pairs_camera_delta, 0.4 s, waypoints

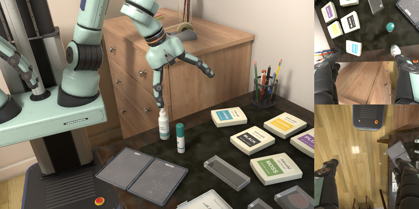R -373 -40 628, 9 86 51, 95 -23 22, 152, tips 0 -92 177, 15 90 178, -15 90 178. L 83 -57 893, 46 70 55, -84 55 0, 152, tips 0 91 177, 15 -91 178, -15 -91 178. Camera 589, -9 -86 -51

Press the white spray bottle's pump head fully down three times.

R: position x=+0 y=+0 z=+0 | L: position x=+2 y=+5 z=+4 rotation rx=+0.7 ry=+0.7 rz=-1.3 thumb thumb_x=+0 thumb_y=+1 thumb_z=+0
